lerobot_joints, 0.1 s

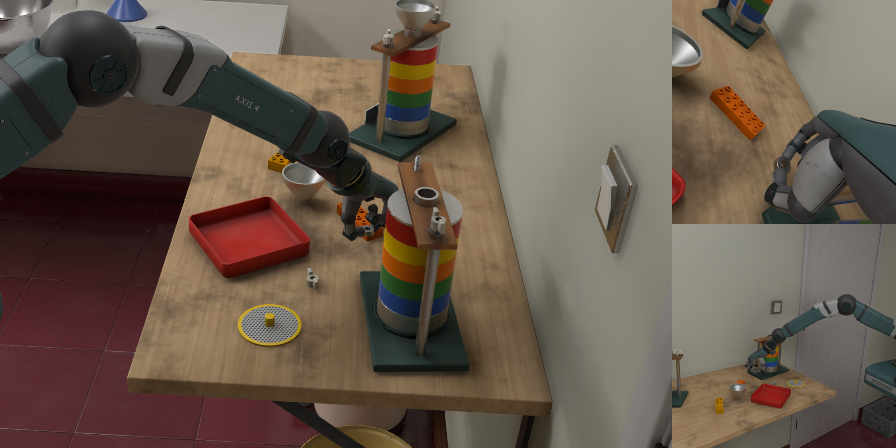R joints -48 57 69 17 0, 532 550 52, -1 -1 -100, 67 75 -1, 6, tips 18 32 106, 18 61 108, 6 45 63. Torso joints 665. Base. Camera 654 -562 815, -13 82 -55, 98 19 5
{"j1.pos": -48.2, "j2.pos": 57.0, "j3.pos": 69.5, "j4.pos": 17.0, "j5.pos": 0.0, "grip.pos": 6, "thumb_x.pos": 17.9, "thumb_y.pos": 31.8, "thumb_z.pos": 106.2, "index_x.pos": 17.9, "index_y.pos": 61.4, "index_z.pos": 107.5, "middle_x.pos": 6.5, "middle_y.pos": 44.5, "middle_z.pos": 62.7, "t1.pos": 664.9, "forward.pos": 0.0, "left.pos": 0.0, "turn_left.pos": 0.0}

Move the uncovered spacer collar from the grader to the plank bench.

{"j1.pos": -48.0, "j2.pos": 61.4, "j3.pos": 68.2, "j4.pos": 13.7, "j5.pos": -0.2, "grip.pos": 0, "thumb_x.pos": 18.0, "thumb_y.pos": 34.1, "thumb_z.pos": 104.8, "index_x.pos": 18.7, "index_y.pos": 57.6, "index_z.pos": 105.9, "middle_x.pos": 6.5, "middle_y.pos": 44.6, "middle_z.pos": 62.7, "t1.pos": 665.0, "forward.pos": 0.0, "left.pos": 0.0, "turn_left.pos": 0.0}
